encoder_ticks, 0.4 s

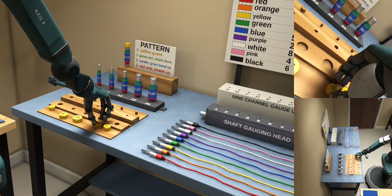R joints 9 11 139 -11 -1, 498 -56 33, 7 -2 -100, 99 -14 7, 21, tips 15 29 124, 24 65 125, 6 65 125. Torso joints 568. Base. Camera -227 -685 505, 79 49 -38, 55 -84 5
2152,2178,3624,1925,2033,21,15,29,124,24,65,125,6,65,125,568,0,0,2048

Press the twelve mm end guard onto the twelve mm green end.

2150,2192,3635,1899,2035,21,15,28,124,24,65,125,6,65,125,567,0,0,2048
